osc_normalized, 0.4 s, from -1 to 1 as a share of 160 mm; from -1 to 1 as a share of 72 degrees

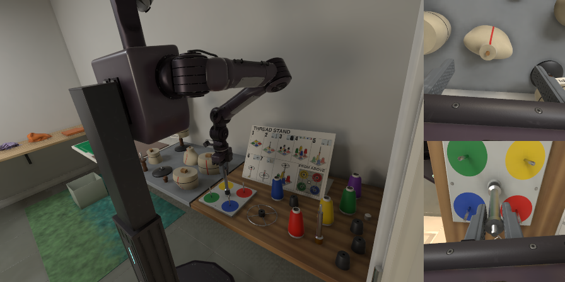R 309 -65 135, 0 0 -100, 99 17 0, 21. L 446 423 291, 0 0 -100, 0 100 0, 110. Base. Camera -304 -656 645, 64 67 -37, 68 -72 -14

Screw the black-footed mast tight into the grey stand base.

[-0.004, -0.002, -0.002, -0.004, 0.004, -0.685, 1.00, 0.000, 0.000, 0.000, 0.000, 0.000, 0.000, -1.00, 0.000, 0.000, 0.000]
